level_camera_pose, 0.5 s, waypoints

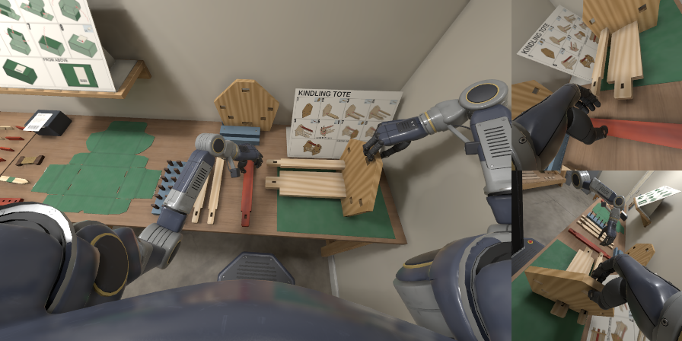R 368 476 325, -4 100 0, -99 -4 9, 12, tips 15 32 124, 25 59 125, 7 59 125, -10 42 56, -22 42 51. L -20 641 381, 3 100 1, -88 3 -47, 40, tips 16 -19 124, 21 -74 125, 4 -74 125, -12 -75 122, -28 -77 109. Base. Head 4 60. Camera 1604, 0 87 50, 100 0 0
R592619331496600500401496509012t500500500i500500500m500500500r500500500l500500500 L495660345503600501412503453040t500500500i500500500m500500500r500500500l500500500 B500500500 E500500

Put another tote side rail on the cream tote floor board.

R592621331497600499401497509000t504531487i496484494m498486492l501500500 L471666343501600500401501486040m500499500 E499500
